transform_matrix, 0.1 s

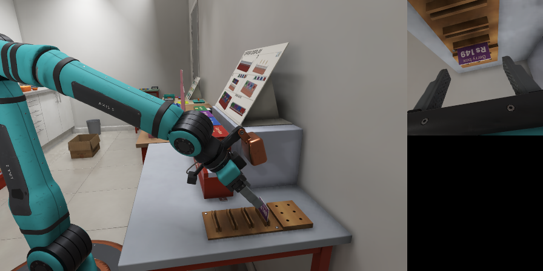R 640 -21 85, 64 14 -75, -21 98 0, 79. Camera 563 -544 399, -8 95 -29, 100 7 -2
matrix: -0.735 -0.214 0.643 0.640 -0.159 0.977 0.143 -0.021 -0.659 0.003 -0.752 0.085; gripper: 0.079

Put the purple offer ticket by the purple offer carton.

matrix: -0.733 -0.213 0.646 0.644 -0.159 0.977 0.142 -0.021 -0.662 0.001 -0.750 0.084
